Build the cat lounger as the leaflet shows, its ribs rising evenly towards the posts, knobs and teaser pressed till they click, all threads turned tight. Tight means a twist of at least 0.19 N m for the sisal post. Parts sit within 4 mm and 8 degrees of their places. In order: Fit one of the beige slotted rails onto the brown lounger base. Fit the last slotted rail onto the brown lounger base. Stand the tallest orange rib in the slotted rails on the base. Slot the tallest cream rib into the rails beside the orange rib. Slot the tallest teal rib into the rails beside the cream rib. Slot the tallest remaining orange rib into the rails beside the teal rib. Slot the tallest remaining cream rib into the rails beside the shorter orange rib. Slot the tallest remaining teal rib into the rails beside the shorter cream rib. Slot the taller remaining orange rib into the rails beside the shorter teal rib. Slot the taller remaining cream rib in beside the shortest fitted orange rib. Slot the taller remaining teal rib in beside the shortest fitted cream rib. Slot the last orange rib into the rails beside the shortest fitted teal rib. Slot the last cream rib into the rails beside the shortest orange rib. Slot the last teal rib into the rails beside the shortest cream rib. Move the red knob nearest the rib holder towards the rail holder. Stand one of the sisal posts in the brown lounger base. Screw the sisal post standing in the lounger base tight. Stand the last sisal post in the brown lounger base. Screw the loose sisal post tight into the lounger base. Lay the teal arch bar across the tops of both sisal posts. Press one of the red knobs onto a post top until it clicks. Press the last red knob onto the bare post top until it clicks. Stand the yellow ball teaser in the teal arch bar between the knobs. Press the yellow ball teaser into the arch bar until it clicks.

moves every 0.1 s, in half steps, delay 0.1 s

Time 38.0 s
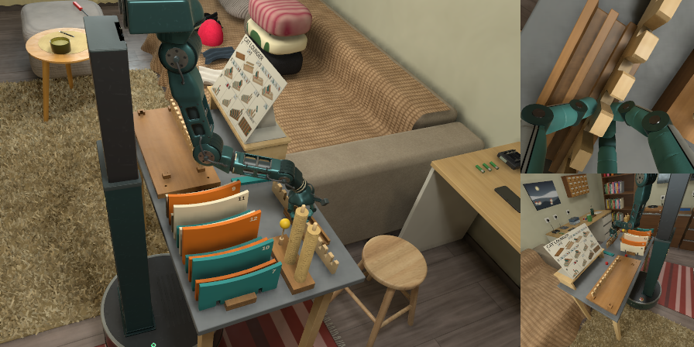C541 R571802528511597478411500455006t500479652i506503652m494503652e487733530

Rt500520490i474485480
Rm524486480
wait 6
R502486497
R502470497
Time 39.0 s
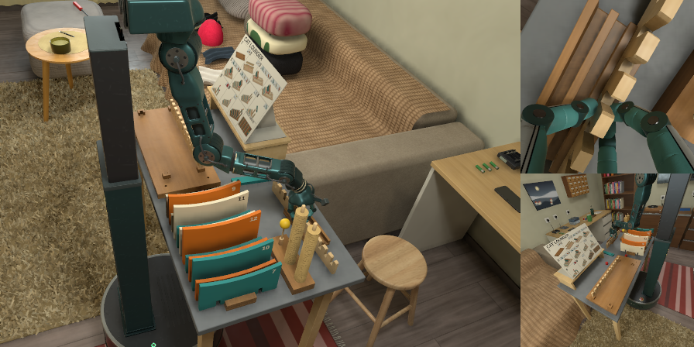C541 R571802528511597478411500455005t500480651i505503652m494503652e487733530

R501462498
R499462502501498503500
R493458517499494502500
R484454532499490502500
